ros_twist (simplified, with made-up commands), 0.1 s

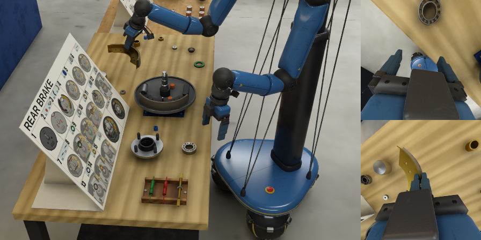R 599 -386 980, 25 -32 -91, -78 -62 0, 8. L 501 252 919, 14 1 -99, 8 -100 0, 94. Base. Camera 1182 1395 2038, -33 -70 -63, -90 44 -1

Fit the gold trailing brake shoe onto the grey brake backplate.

right_twist: {linear: {x: -0.063, y: 0.276, z: 0.080}, angular: {x: -0.02, y: 0.00, z: 0.76}}
right_gripper: {position: 0.000}
left_twist: {linear: {x: 0.000, y: 0.000, z: 0.000}, angular: {x: 0.00, y: 0.00, z: 0.00}}
left_gripper: {position: 0.094}
cmd_vel: {linear: {x: 0.000, y: 0.000}, angular: {z: 0.00}}
